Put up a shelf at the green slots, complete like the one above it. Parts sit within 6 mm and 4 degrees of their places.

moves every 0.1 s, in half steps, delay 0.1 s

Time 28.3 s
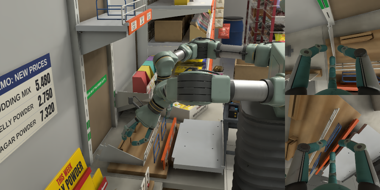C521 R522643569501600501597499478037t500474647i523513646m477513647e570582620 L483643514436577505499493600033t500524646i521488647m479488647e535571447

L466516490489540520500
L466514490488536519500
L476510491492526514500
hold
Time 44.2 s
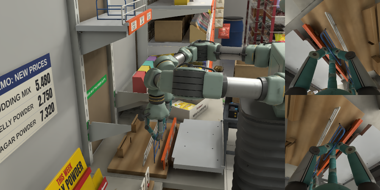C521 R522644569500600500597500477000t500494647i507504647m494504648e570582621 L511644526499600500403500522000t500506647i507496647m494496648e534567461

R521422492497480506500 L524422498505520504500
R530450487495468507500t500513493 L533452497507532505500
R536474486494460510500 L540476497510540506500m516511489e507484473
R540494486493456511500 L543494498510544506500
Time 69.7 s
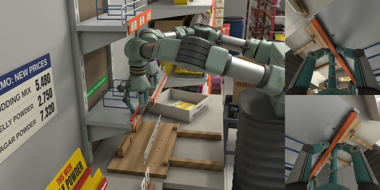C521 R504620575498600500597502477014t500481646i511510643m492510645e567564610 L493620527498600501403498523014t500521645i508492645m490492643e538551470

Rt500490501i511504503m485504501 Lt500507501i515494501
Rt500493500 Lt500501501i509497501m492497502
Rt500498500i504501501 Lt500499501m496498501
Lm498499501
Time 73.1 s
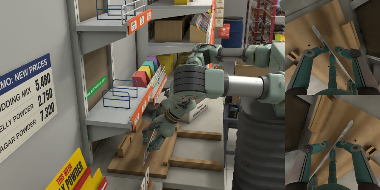C521 R514658574444582513580557482018t500483646i514509646m486508647e575591628 L503658525444582513420442519014t500513647i515492647m487492647e534569459

Rt500504500i496497500m504497500 Lt500494500i496502500m505503500
Rt500504500i496497500m504497500 Lt500494500i496502500m505503500
Rt500504500i496498500m504497500 Lt500494500i496502500m505503500
Rt500504500i496498500m505498500 Li496503500m505503500
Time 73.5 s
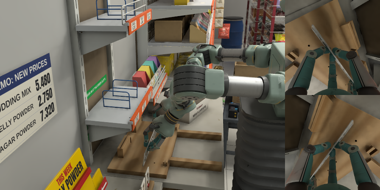C521 R514658574444582513580557482007t500488646i510506647m490505647e575591628 L503657525444582513421442519003t500507647i510494647m492495647e534569459

Rt500504500i496498500m505498500 Li495503500m505503499
Rt500504500i496497500m505497500 Lt500498499i495503500
Rt500504501i496497500 Lt500497498i498501499
Rt500505500 Lt500495497i496502497m506504496
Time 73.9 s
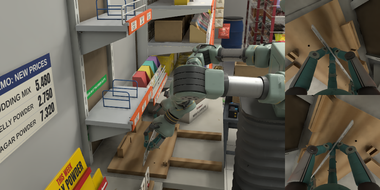C521 R514658574444582513580557482000t500491647i507504648m493504648e575591628 L503657525444582513421442519000t500507648i508496648m493496648e533569459

R503494498t500503498i495497497m506497497 L502496499i496502497m507504496
R506484499t500505497i492496496m508496496 L506486499t500493497i495503497m507505496
R508472498t500505497 L508472498
R512456497m507496496 L514454496
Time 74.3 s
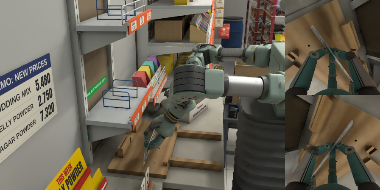C521 R515656574444582513580557482000t500492647i506503648m494504648e575590628 L503656525444582513421442519000t500506648i508495647m494496648e534568459

R516442495t500509496i488493493m512493493 L519442496t500492496i493504496m509506495
R526424494t500513494i483490489m517490489 L526422494t500488494i488507493m514509492e515442489
R530406492m518490489 L530406492t500486492i485509490m516511489e521428488
R530392492 L530390492e527418482
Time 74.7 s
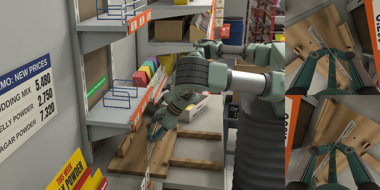C521 R518645573444582513580557482000t500494647i506503648m495503648e576582629 L506645524444582513421442519000t500505647i507495647m495495648e536559457

R526382494 L525384495499500498500e530420480
R512374497499502498500t500512493 L511376498t500487493e534420478
R496368500 L497370502e536424479
R483364503m517490488 L484364505e539428480
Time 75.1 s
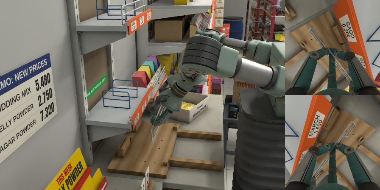C521 R520625572444582513580557481000t500494647i506503648m495503648e578569630 L509625524444582513420443519000t500505647i507496646m495496648e542545453

R477366504500500500500 L478366506e538434485
R467378508 L466376509e531448493
R453394511 L453394511e521464504
R439428515 L438428513e506486515
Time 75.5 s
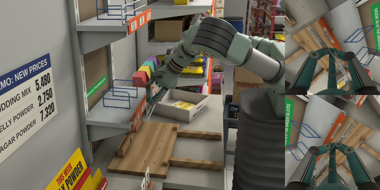C521 R515604574445582513580557481000t500494647i506503648m495503648e580557628 L503604525444582513420443519000t500505647i507496646m495496648e548534451

R428458516 L430460515
R428486516 L428486516
R433502516 L435502515
R453516511 L452516512
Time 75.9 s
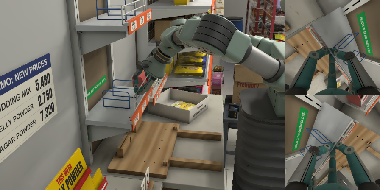C521 R502599577445582513580557481000t500494647i506503648m495503648e578556625 L491600528445582513420443519000t500505647i507496646m495496648e546536455

R472524507 L472522507
R489520502 L489520502
hold
hold
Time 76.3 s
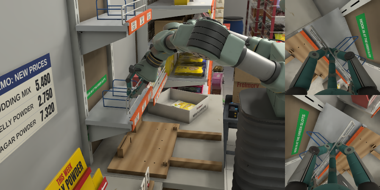C521 R498603578445582513580557481000t500494647i506503648m495503648e576559624 L487603529445582513420443519000t500505647i507496646m495496648e544539456

hold
hold
hold
R504500500 L503500501
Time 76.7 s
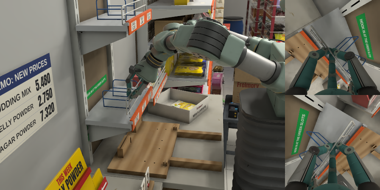C521 R498603577445582513580557481000t500494647i506503648m495503648e576559624 L487603529444582513420443519000t500505647i507496646m495496648e544539456

R506504499 L504504500
R509508499 L504508500
R506510499 L504510500
R504510500 L503512501
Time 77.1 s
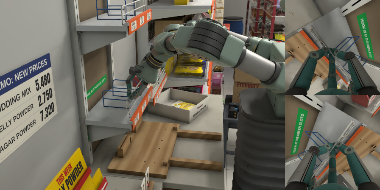C521 R499605577444582513580557481000t500494647i506503648m495503648e576560624 L487605529444582513420443519000t500505647i507496646m495495648e544539457

R502512499 L503512501
R502512499 L502512499
R503512498500500496500 L503510498500500496500
R506510499498500489500 L505510497498500489500
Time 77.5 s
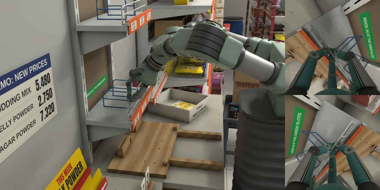C521 R499607577445583513581556481000t500494647i506503648m495503648e576561625 L487607529445583513419444519000t500505647i507496646m495495648e543541457

R506508499496500486500 L508510498496500486500
R506508499494500482500 L508510498497500483500
R506510499496500481500 L509510499496500481500
R506510499496500481500 L506508499496500481500
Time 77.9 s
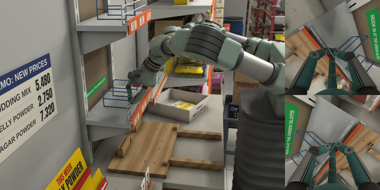C521 R500609577453588511585548480000t500494647i506503648m495503648e575562623 L488610529453587511415451520000t500505647i507496646m495495648e542542458

R505508497498500485500 L506506499495500484500
hold
Rt500511494i484491490m515491490 Lt500489493i487508492m515510490
R503498501
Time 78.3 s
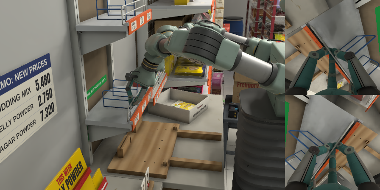C521 R500611577459591510588542479000t500493647i506503648m495503648e574561622 L489611528459591510412458521000t500505647i507496647m495495648e542543459

Lt500488493i487508491
Li486508491m516511489
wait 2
Rt500509495i486493491m513493491 Lt500490494i489507493m513509491
Rt500503498i494497496m506497496 Lt500496498i496502498m505504497
L504498500
Ri494496496m506497496 Lt500496498i496502498
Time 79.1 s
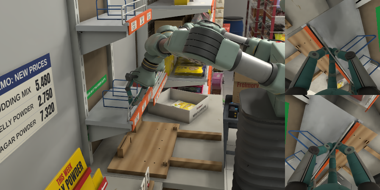C521 R500611577459591510588542479000t500492647i507503648m494504648e574562622 L489611528459591510412458521000t500506647i507495647m494495648e542543460

Lt500496497m506504496
hold
Lm505503496
Lt500496498m505503497
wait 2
Rm506497497
Ri494496497
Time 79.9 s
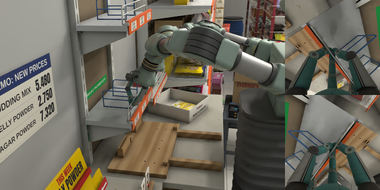C521 R500611577459591510588542479000t500492647i507503648m494504648e574562622 L489611529459591510412458521000t500506647i507496647m494495647e542543460

hold
hold
Ri494496496
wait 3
Rt500503498 Lm505503497
hold
hold
Rm505497497 Lt500497498
Ri495497497
hold
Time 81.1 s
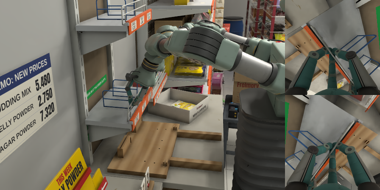C521 R500611577459591510588542479000t500492647i507503647m494503648e574562622 L489611528459591510412458521000t500507647i507496647m494495647e542543460

Lm505502497
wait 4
Rt500501499i498498498m502499498 Lt500500498i498501498m502501498
Rt500491500i508504499m492504499 Lt500511500i507496500m492495500
Rt500481500i517510500m482510500 Lt500521500i515491500m483490500
Rt500480500i519511500m481511500 Lt500521501i517490501m481489501
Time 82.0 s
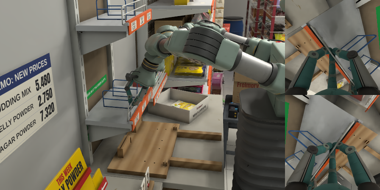C521 R500611577459591510588542479007t500487646i510504646m491505646e574562622 L489611528459591510412458521008t500513646i510494646m491493646e542543460

Ri514508500
Rt500495500i506504500 Lt500505500m493497500
Rm498502500
hold
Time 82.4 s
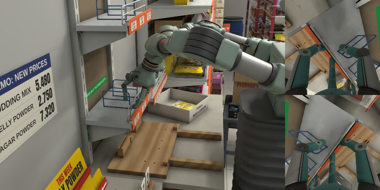C521 R500611577459591510588542479043t500470647i526514647m474515647e574562622 L489611528459591510412458521043t500530647i525486647m474485647e542543460

Lt500499500
R503496498 Lm501500500
Rt500501500i499500500m501499500 L503496498m501501500
R505496497
R505492493 L507492500
R504488486 L511488507500498500500
R502478480497498499500 L514480515
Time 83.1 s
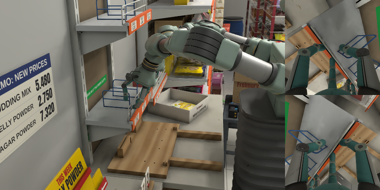C521 R501610577459591510588542479041t500471647i525514647m475514647e574561621 L489610528459591510412458521042t500529647i525485647m475485647e542542460

R502472476 L512472521
R501472478 L508472518
R502480487500500500500
L505492504
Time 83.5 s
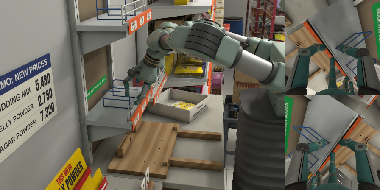C521 R500607573459591509589542479041t500471647i525514647m475514647e573559619 L491607532459591509412458520042t500529647i525485647m475486647e543540462

R502496499
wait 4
R503498498 L503496498
L505496497
hold
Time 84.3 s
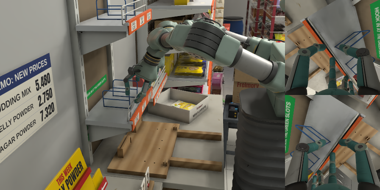C521 R500606573459591509588542479041t500471647i525514647m475514647e573559619 L491606532459591509412458520042t500529647i525485647m475486647e543540462

R504498500 L504498500
hold
hold
hold
R500496493 L501496506
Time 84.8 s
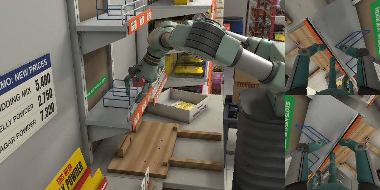C521 R501606573459591509588542479041t500471647i525514647m475514647e573559619 L491606532459591509412458520042t500529647i525485647m475486647e543540462

R495496487501502502500 L499496514501502502500
R482496481 L492496526
R476496482 L485498525
R500494500 L500494500
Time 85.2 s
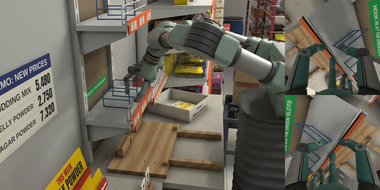C521 R498606570459591510588542479041t500471647i525514647m475514647e571558616 L490606535459590510412457521042t500529647i525485647m475486647e542541465

R534488519 L520488467
R546474527 L530472457
R538460517 L527460468500500500500
R522452506 L516452484
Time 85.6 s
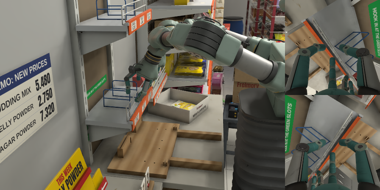C521 R503603573458590510588543479041t500471647i525514647m475514647e574556620 L493603530458590510412457521042t500529647i525485647m475486647e544538460

R512454505 L508454490
R506468503 L503468494
hold
hold
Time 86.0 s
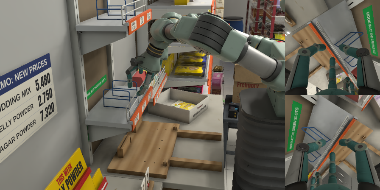C521 R504597574459591510588542479041t500471647i525514647m475514647e576553620 L493597529459591510412458521042t500529647i525485647m475486647e546535459

hold
R534492503t500496500i503502500m496502500 L531492482t500504500i503498500m496498500
R566486506t500488500i511506500m489506500 L558488464t500512500i511494500m489494500e520480458
R594482510t500480500i518510500m483510500 L579482449t500520500i517490500m482490500e528472442
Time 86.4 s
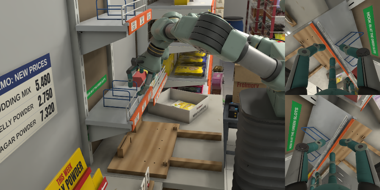C521 R508597575459591510588542479049t500467647i528516647m472516647e578552622 L497597527459591510412458521050t500534647i528484647m471484647e547534456

R603480509t500475500i522513500m478513500 L586482445t500524500i522487500m478487500
R601482510t500480500i518511500m482511500 L586482445t500519500i518490500m482490500
R598484510 L584484446i511494499
R597486511 L583484447
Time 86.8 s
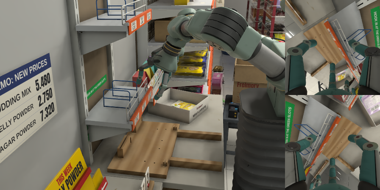C521 R527594576458590510588543479101t500441647i551529647m449529647e585549630 L513594517458590510412457521101t500559647i551471647m449471647e553529445

R592486511 L579484449
R568488509 L558488464t500501500
R537492504
L510496494
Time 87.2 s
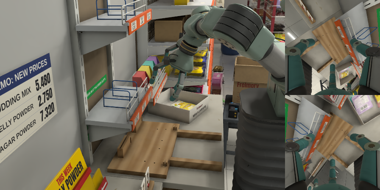C521 R537592578458590510588543479103t500440647i551530647m449530647e591547635 L521592511458590510412457521103t500560647i551470647m448471647e558527437

R502498499
hold
hold
hold
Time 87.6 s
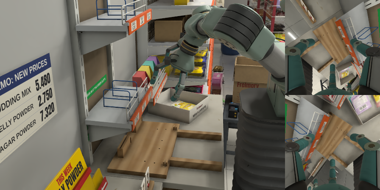C521 R537592578459591510588542479103t500440647i551530647m449530647e591547635 L521592511459591510412458521103t500560647i551470647m448471647e558527437

hold
hold
hold
hold
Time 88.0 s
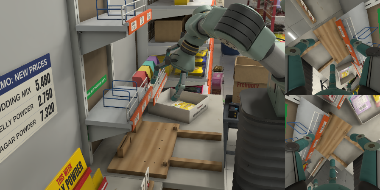C521 R537592578459591510588543479103t500440647i551530647m449530647e591547635 L521592511459591510412458521103t500560647i551470647m448471647e558527437

hold
hold
hold
hold
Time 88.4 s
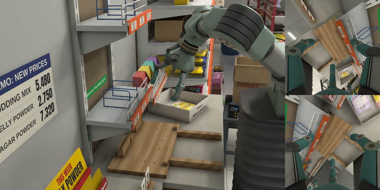C521 R537592578459591510588542479103t500440647i551530647m449530647e591547635 L521592511459591510412458521103t500560647i551470647m448471647e558527437

hold
hold
hold
hold
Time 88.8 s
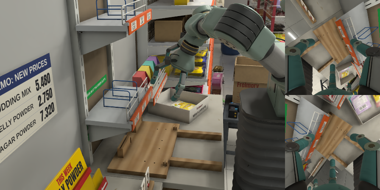C521 R537592578459591510588542479103t500440647i551530647m449530647e591547635 L521592511459591510412458521103t500560647i551470647m448471647e558527437

done
